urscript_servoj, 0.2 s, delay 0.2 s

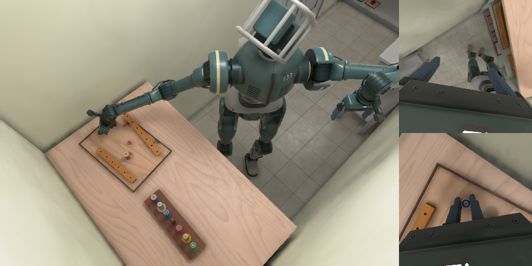R joints -19 41 64 62 21 -65 -152, 100 -829 48, -1 -50 -86, -100 1 0, 20. L joints 127 68 -83 123 -54 115 -117, 289 279 455, 0 0 -100, 0 -100 0, 110. Torso joints 508. Base. Camera 828 -302 1421, -45 0 -89, 3 100 -1
servoj([-0.3356, 0.7203, 1.1241, 1.0895, 0.3610, -1.1403, -2.6490]) # right
rq_move(208) # right
servoj([2.2115, 1.1930, -1.4523, 2.1387, -0.9412, 2.0129, -2.0342]) # left
rq_move(0) # left
set_torso([0.508])
set_base([0.000, 0.000, 0.0000])

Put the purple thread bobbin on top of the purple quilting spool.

servoj([-0.2999, 0.6349, 1.0241, 1.3937, 0.3142, -1.3187, -2.5738]) # right
rq_move(217) # right
servoj([2.2101, 1.1946, -1.4528, 2.1407, -0.9426, 2.0114, -2.0349]) # left
